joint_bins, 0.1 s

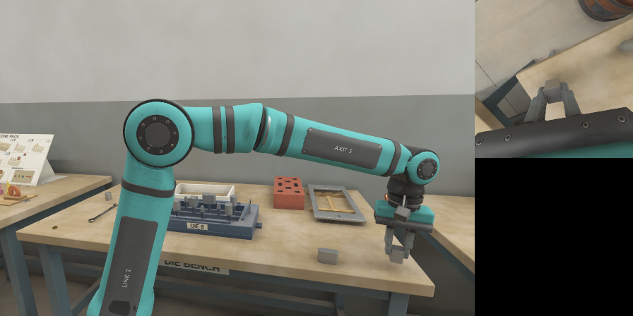R joints 66 10 94 0 76 -58, 344 -638 52, 0 0 -100, 14 99 0, 26. Camera -264 -402 408, 94 27 -21, 28 -96 -1

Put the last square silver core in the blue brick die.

126 124 126 128 134 130 0
